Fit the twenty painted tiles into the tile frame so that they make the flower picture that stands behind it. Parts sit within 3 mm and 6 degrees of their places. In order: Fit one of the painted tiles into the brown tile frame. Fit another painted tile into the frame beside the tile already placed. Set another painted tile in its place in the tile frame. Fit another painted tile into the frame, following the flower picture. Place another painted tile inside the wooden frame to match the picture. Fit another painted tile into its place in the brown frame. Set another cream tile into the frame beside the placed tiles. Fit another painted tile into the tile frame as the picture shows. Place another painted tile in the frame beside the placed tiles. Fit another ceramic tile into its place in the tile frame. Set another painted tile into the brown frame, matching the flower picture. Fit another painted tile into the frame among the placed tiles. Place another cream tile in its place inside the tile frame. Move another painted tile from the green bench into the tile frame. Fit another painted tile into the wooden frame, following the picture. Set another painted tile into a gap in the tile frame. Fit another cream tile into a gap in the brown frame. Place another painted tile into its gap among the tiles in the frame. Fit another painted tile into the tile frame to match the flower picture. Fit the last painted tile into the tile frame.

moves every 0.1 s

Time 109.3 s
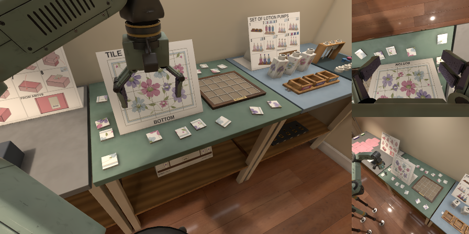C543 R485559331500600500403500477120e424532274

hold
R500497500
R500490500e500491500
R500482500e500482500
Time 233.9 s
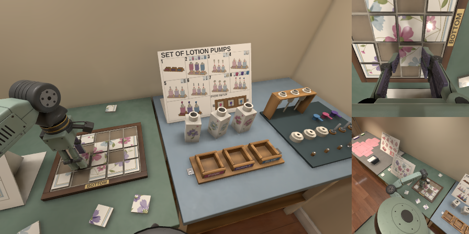C543 R420614325500600500524500403047e407564236

R501507500
R501508500
R500507500
R500504500
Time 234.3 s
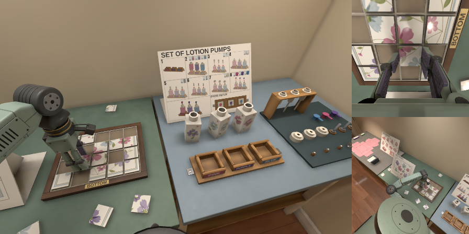C543 R420617325500600500524500403047e407565236

R500503500500500500510
R500501500500500500507
hold
hold
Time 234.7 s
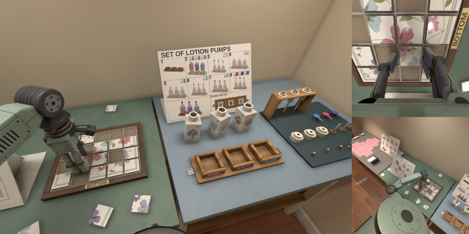C543 R420617325500600500524500403055e407565236

R499499499500500500507
R497494496
R495488490
R489483478500499500500
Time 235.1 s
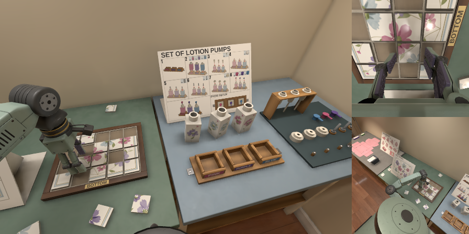C543 R419615323500600500524500403062e407564234

R483481466
R479481455500499499500
R477483451e517483451
R474486450500499500500e521481451
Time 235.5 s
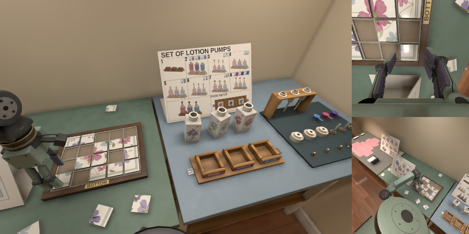C543 R411607306500600501525501403062e412560216

R471488451499498500500e519493457
R466492453e519496462
R461496457e520488469
R456500462500499500500e515493478
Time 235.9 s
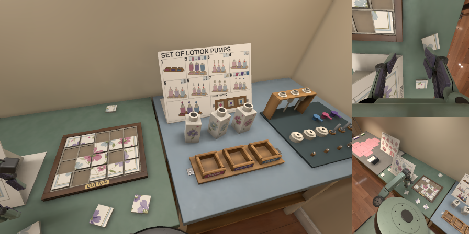C543 R397604286500600500527500404062e421557199

R452503466
R450508471499499500500
R449512473499498501500
R453514477
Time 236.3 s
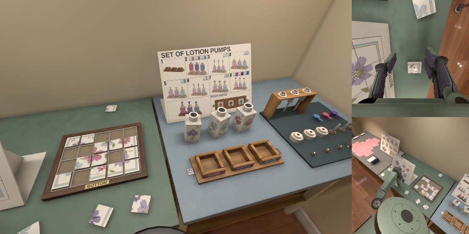C543 R376606272501600500529500404062e422559196

R459516479
R471516486
R484515492
R494509497
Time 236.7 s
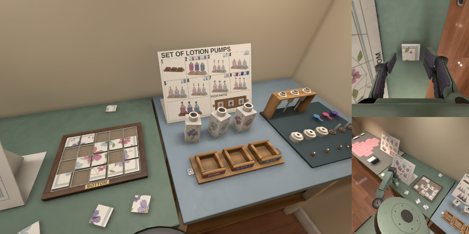C543 R363613265501600500529500404062e421563197

hold
hold
hold
hold
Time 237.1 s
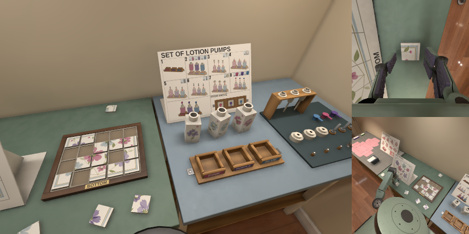C543 R362613265500600500529500404062e421563197

R500507500
R500514500
R500516500
R500513500
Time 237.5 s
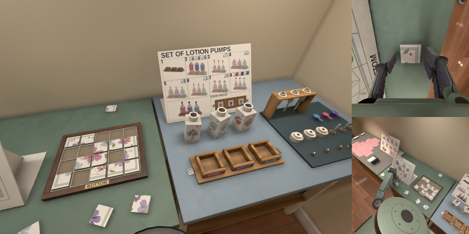C543 R362618265500600500529500404062e421566196

R500509500500499500500
R500505500500499500482
hold
hold
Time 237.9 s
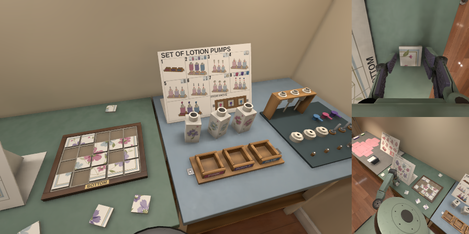C543 R362621265500600500530500405058e421567196

hold
hold
hold
R501499500
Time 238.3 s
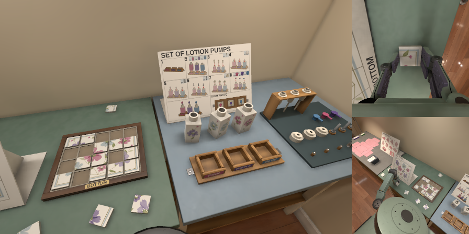C543 R363621265500600500530500405047e421567196

R504492501500499500500
R509485504500497500500
R523480510500492500500
R538479517500488500500
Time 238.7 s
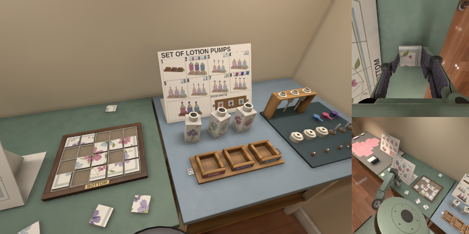C543 R369614268499600500538500408047e422564195

R549480522500484500500
R555483527500481499500
R554487530500480498500
R553489533500480498500
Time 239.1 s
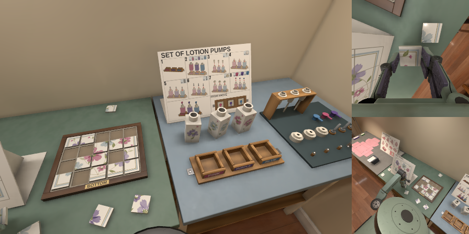C543 R392607280499600500562500421047e423557195

R551492536500480499500
R550493541500479500500
R546495544500479499500
R544496548501479499500
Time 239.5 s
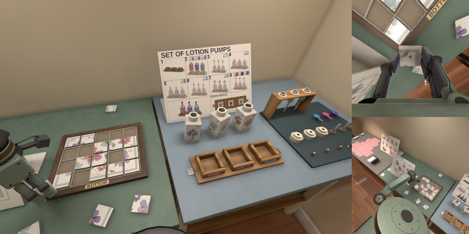C543 R413605297500600499583500444047e420548206

R539499550501479499500e482495546
R537501552501479500500e482499553
R534503556501479500500e482505560
R531503556500480500500e487504561
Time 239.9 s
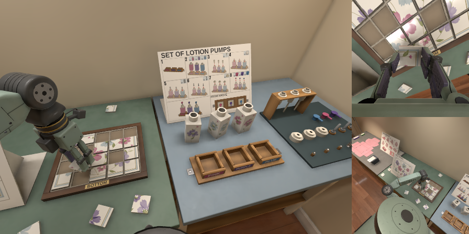C543 R428605320500600499596500472047e413547228

R530505556501480499500e494500562
R530507557501479500500e497505564
R529508555501480501500e500511562
R530509555501480500500e506508562
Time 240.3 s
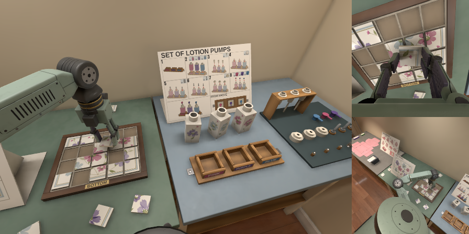C543 R441608344500600499600500501047e411549256

R529510550501482500500
R529511544501484500500
R522512531501488500500
R513510517501493500500
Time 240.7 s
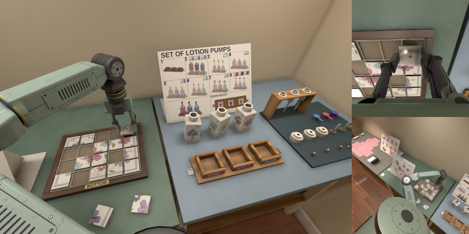C543 R452613360500600499597500522047e416550276

R506506508501496500500
hold
hold
hold
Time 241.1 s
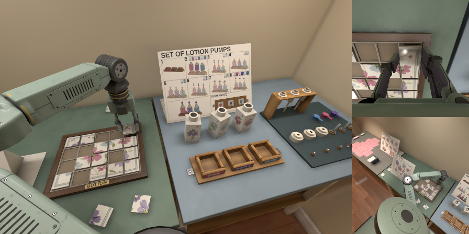C543 R453614361500600500597500525047e417550278

R499504500
R499507501
R500508501
R500507500
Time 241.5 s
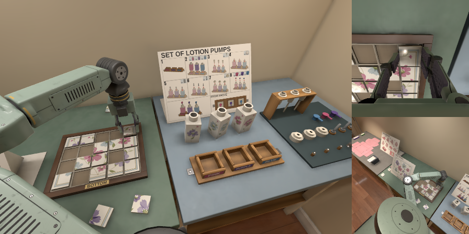C543 R453617361500600500597500524047e417551279

R500505499
R500502500500500500510
R500501500500500500507
hold
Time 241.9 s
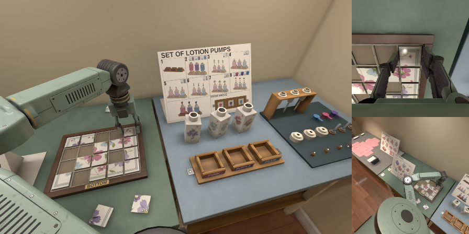C543 R453618361500600500597500524054e416552279

hold
R499499501
R497493504500497500500
R494488508500492500500
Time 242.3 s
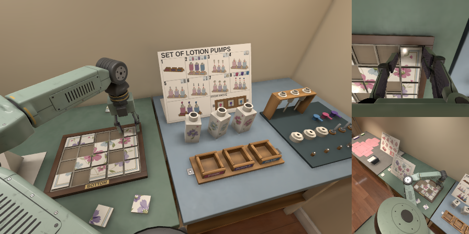C543 R452616363500600500596500528055e417552279

R487486516500483500500
R480487525500474500500
R475491531500468500500
R473494534500465500500
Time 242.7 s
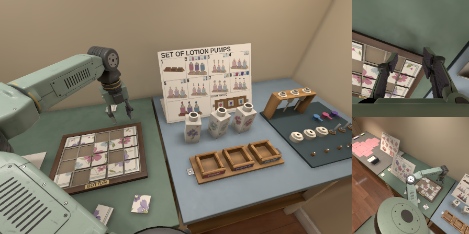C543 R443611373501600500578499563055e420549285

R471496537500462501500
R471497537500462501500
R472499536500463501500
R471502536500463501500
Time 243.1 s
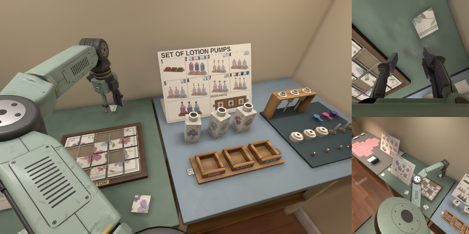C543 R431610389501600499533501595055e428551297

R473505534501465501500
R477506530501470501500
R482507522501477501500
R489509514500485501500
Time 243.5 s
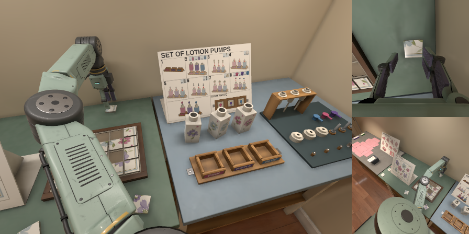C543 R422612400501600500493500600055e438557311

R494506507500493501500
hold
hold
hold
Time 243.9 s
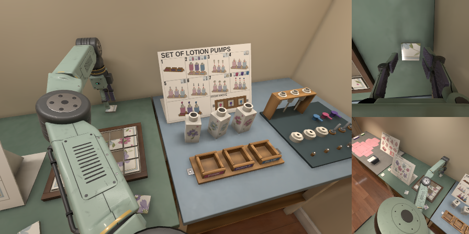C543 R421613401500600500490500599055e441559313

R501507501
R501514501
R501516500
R500514500500499500500
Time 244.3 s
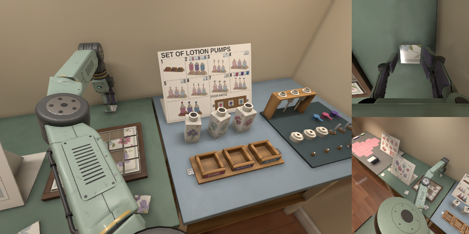C543 R422619401500600500490500599055e440561313

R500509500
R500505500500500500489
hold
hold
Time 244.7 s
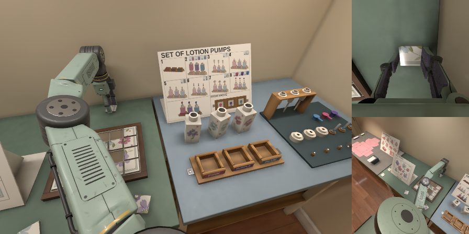C543 R421621401500600500489500599048e439562313

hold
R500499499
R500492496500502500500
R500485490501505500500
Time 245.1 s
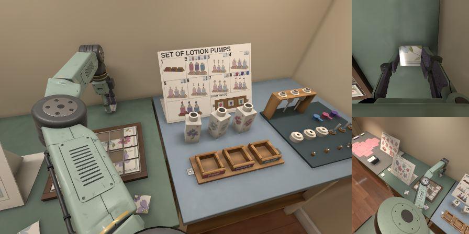C543 R421619400500600500492500600047e439561312

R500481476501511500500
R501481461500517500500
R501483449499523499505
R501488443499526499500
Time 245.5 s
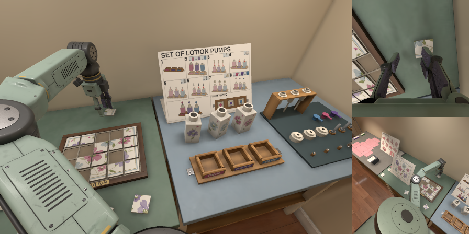C543 R422611383499600501519499598046e426552295

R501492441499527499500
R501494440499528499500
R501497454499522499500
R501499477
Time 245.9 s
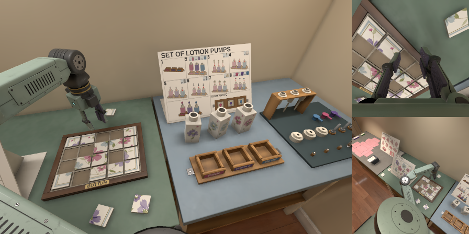C543 R422609361499600501551499586043e416546272

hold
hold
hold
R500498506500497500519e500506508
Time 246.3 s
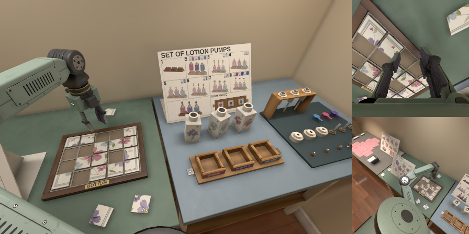C543 R422609361500600500551500586043e416546271

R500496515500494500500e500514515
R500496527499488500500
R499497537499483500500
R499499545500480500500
